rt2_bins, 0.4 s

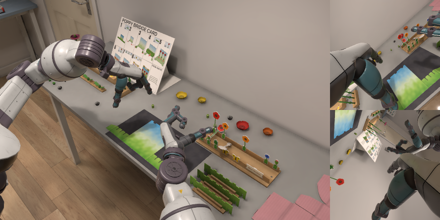R 764 37 249, 97 25 3, -25 96 11, 85, tips 21 -14 152, 22 129 153, 9 55 93. L 658 270 244, 0 0 -100, -100 0 0, 85, tips 22 14 152, 22 -129 153, 8 -54 93. Base. Camera 322 -577 922, 37 67 -64, 85 -52 -4

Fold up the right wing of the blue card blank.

0 119 147 105 182 235 120 72 128 128 128 128 128 128 128 128 128 128 128 128 128 128 128 72 128 128 128 128 128 128 128 128 128 128 128 128
